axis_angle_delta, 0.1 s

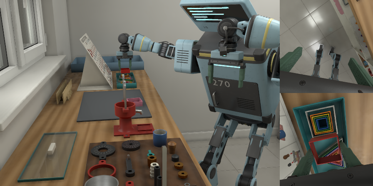R -2 -812 935, 1 0 -100, -73 68 -1, 61. L 421 99 1051, 0 0 -100, 0 -100 0, 110. Base. Camera 1476 542 1328, -74 -61 -28, -63 77 -2

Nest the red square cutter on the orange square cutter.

right position: -2.9 -3.1 -0.5; rotation: -0.18 0.08 -0.98 2.5; gripper: 5.6
left position: 0.0 0.0 0.0
base: 0.0 0.0 0.0
